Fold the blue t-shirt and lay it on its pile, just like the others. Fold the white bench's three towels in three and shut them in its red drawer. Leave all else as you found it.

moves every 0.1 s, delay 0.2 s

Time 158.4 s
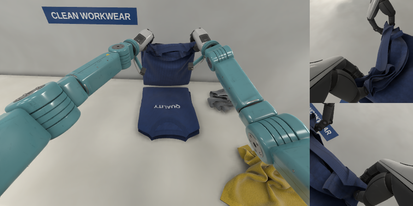C542 R543560422501558582479420557005t514538623i521558624m504559624e566568301 L490560422505551586444573460004t515461622i521442624m504442624e446551305 E500541

R500501499 L500502499
R500503499 L500503499
R501505499499500501500 L500505498499500501500
R500505499 L500505498
R500506498499501501500 L499505498498500500500
R500507497498501500500 L499507498498500500500
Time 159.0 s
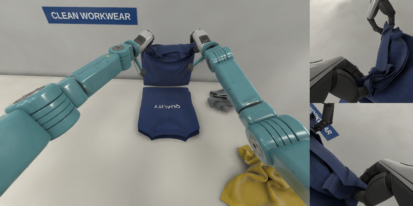C542 R543562421500558581480421557005t514538623i521558624m504559624e566569301 L491562421505552585444572459004t515461622i521442624m504442624e444552305 E500541

R500508496498500500500 L500507497498501501500
R500509496498500501500 L501509496498501501500
R500510495497501501500 L500509495497501501500
R500511494497501501500 L499512494497501501500
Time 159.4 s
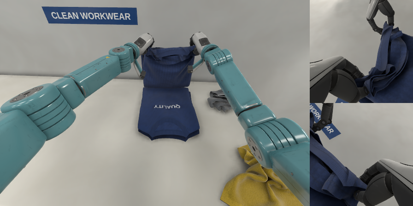C542 R543565420500560580481422559005t514538623i521558624m504559624e566572299 L490565420505554584443570458004t515461622i521442624m504442624e442552306 E500541

R500511493497501501500 L500511493497501501500
R500511493496501501500 L500512493496501501500
R500511492496501501500 L500511492495502502500
R500511491496500501500 L499511491495502502500
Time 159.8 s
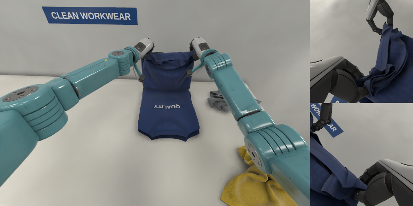C542 R543570417500564577483424563005t514538623i521558624m504559624e566576298 L491569418505558581441568455004t515461622i521442624m504442624e437552306 E500541

R500511490495500501500 L500510490495502502500
R501510490495501501500 L500510490495502502500
R501509490495501501500 L500509490496502502500
R500508490496501500500 L499508490496501502500
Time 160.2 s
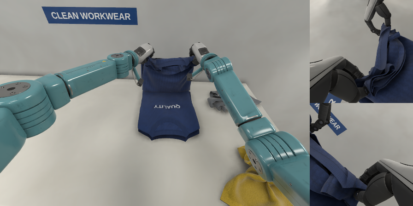C542 R543574414500568573484428568005t514538623i521558624m504559624e567578296 L490574414506563577439563453004t515461622i521442624m504442624e434550306 E500541

R499507490497500500500t502511496 L500506490496501502500e492488500
R500506491497500500500 L500506491496502501500e493489499
R501505492497501501500e507502497 L500505492497502501500e494492499
R500504493497501501500e509501498 L500505492498501501500e495494499
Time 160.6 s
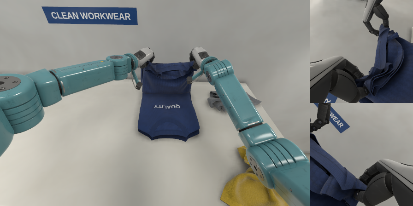C542 R543578409500573568485432572005t514538623i521558624m504558624e569582293 L490578409506568573436558450004t515461622i521442624m504442624e429545306 E500541

R500503494498500500500e508501498 L500504493498500501500e496495500
R500503495498500500500e507501498 L500503495498501501500
R500503495498500500500 L500502496498501501500
R500502496 L500502496
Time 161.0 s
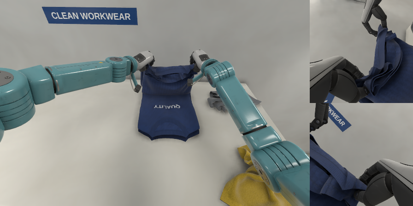C542 R543580406500575566486435575005t514538623i521558624m504558624e572583292 L490580406506571570434556449004t515461622i521442624m504442624e427543305 E500541

L500500497499500500500
hold
hold
hold
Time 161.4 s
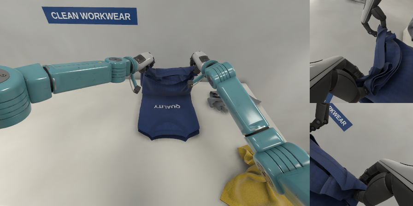C542 R543581405500576565486436576005t514538623i521558624m504558624e573583292 L490581405506572569433554449004t515461622i521442624m504442624e426542305 E500541

hold
hold
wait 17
R500502498499500501500 L500502498499501500500
R500503496498500501500 L500504497498501500500
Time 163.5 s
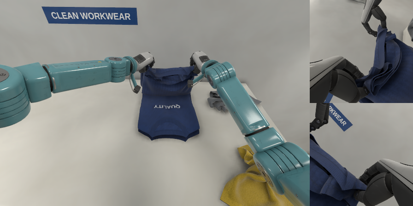C542 R543581405500576565486436576005t514538623i521558624m504558624e573583292 L490581405506572569433554449004t515461622i521442624m504442624e426542305 E500541

R500504495497501500500 L500504496498501501500
R500504495497501500500 L500504495498501501500
R500505495497500500500 L500504494497501501500
R501506495497500500500 L499505494497500500500
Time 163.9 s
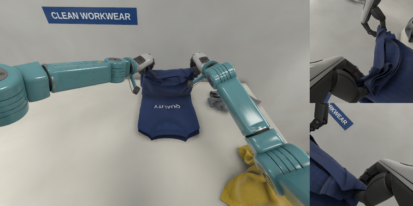C542 R543582403500579562487439578005t514538623i521558624m504558624e573584291 L490582403506574567432552448004t515461622i521442624m504442624e426541305 E500541

R500506495497500500500 L500505494497501500500
R500506494496500500500 L500507494496501501500
R500506493496500500500 L500506493496501501500
R501507493496501500500 L501507492495502501500
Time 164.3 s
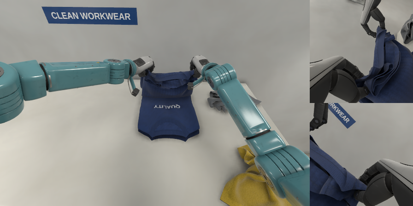C542 R543585401500581559487442580005t514538623i521558624m504558624e573585291 L490585401507577564432550447004t515461622i521442624m504442624e425539305 E500541

R500508492495501500500 L500508491495502501500
R500508492494500501500 L500508491495502501500
R500510491494500501500 L499509490494501501500
R500510491494501500500 L500510490493502501500
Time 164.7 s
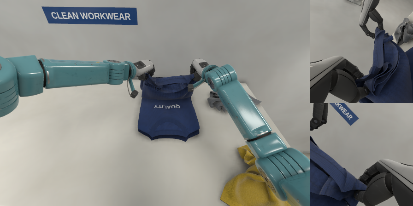C542 R543588397501585553487447584005t514538623i521558624m504558624e574586290 L491588397507581558429545445003t515461622i521442624m504442624e425536305 E500541

R500511490493501500500 L500511489493502501500
R500510490493500500500 L500511489493502501500
R500511489492500501500 L500512488493502502500
R500512489492501501500 L500512488492503502500
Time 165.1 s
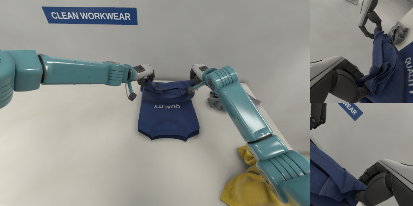C542 R543593393500590544488457589005t514538623i521558624m504558624e575587289 L490593392507587549427538443003t515461622i521442624m504443624e427531305 E500541

R500512489492501500500 L500512488491503501500
R499512490492501500500 L500511488491503501500
R500512490491500500500 L500512488492502501500
R500513490490500500500 L500512488492502500500e510495500
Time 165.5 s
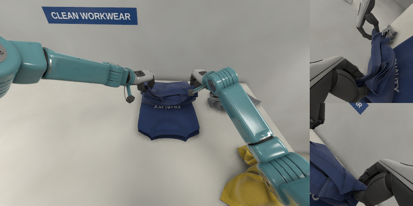C542 R543599388500594533490467594005t514538623i521558624m504558624e575588288 L490598386508592538424530442003t515461622i521442624m504443624e432525304 E500541

R500512490490501500500 L500512488491503500500e503501500
R499512490490501500500 L500512488491503500500
R500511491491500501500 L498513489490502500500
R500511492491500500500 L499511490490502499500
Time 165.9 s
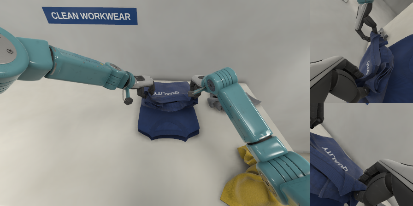C542 R543604383501598521490479597005t514538623i521557624m504558624e575588288 L490603381508596528422524442003t515461622i521442624m504443624e434525304 E500541

R501511492491501500500 L500510490491502499500
R500510492491501500500 L500511490492502499500
R500509492491500500500 L500510491492502499500
R500509492491500500500 L500510492492503499500
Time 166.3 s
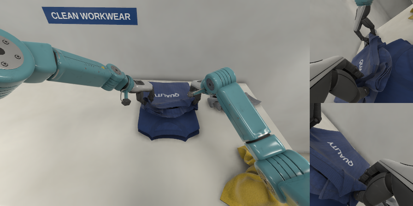C542 R543609379500600506491494599004t514538623i521557624m504558624e573587289 L490609376510599513420516442003t515461622i521442624m504443624e435527305 E500541

R500510493492500500500 L500509493493503500500
R500510494492500500500 L500509492493502500500
R500509494493500500500 L500508493493502499500e498511501
R500508494493501500500 L500509494493502499500e498514501
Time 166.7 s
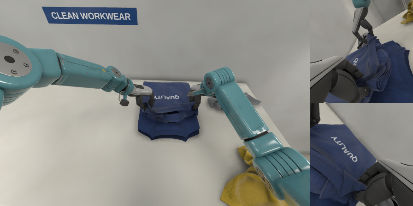C542 R543613375500600494491506599004t514538623i521557624m504558624e572585291 L490613372511599502418510443003t515461622i521442624m504443624e436531306 E500541

R500508495494501500500 L500509495494502500500
R500507496495500500500 L500507495495502500500
R501507496495500500500 L501506495495502499500
R500506496495500500500 L500506496495502499500e501511500
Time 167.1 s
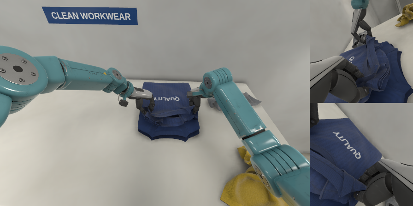C542 R543617373500599485492515599004t514538623i521557624m504558624e571585291 L490616369512599492417506445003t515461622i521442624m504443624e436536306 E500541

R500506497496500500500 L500506497496501500500e500511501
R500506497496500500500 L499506497497501500500e499509500
R500505497496500500500 L500505497497502500500e501510500
R500504497497500500500 L500504498497501500500
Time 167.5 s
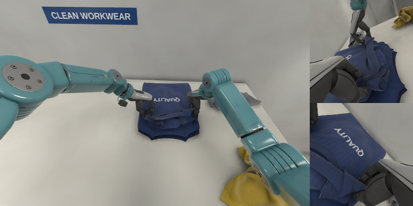C542 R543619371500598479492520598004t514538623i521557624m504558624e570584292 L490618368512598487416503446003t515461622i521442624m504443623e436539306 E500541

R500504498497500500500 L501504498497501500500
R500505498497500500500 L500504498497501500500
R500504498498500500500 L500504498497501500500
R500504498498500500500 L500503498498501500500e500509500
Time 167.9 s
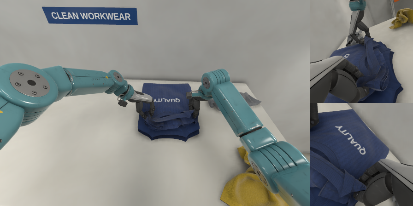C542 R543620370500597475492525596004t514538623i521557624m504558624e570583293 L490620367512598482415501448003t515461622i521442624m504443623e437543306 E500541

L500502499
L499502500499500500500
hold
hold
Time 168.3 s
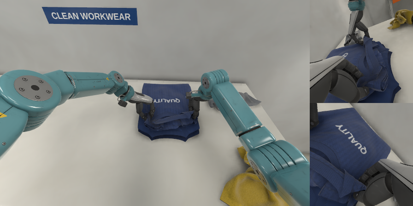C542 R543621370500596473492527596005t514537623i521557624m504557623e569583293 L490621366512597480414500449003t515461622i521442624m504443623e438546306 E500541

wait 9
R501502499500500500500 L500501499501500500500
R501502498501500500500 L500500499503500501500
R501502498502500500500 L500500499504500501500
R501501498t502510497i500495499m500498500 L500500499503500501500t501490497e492496500
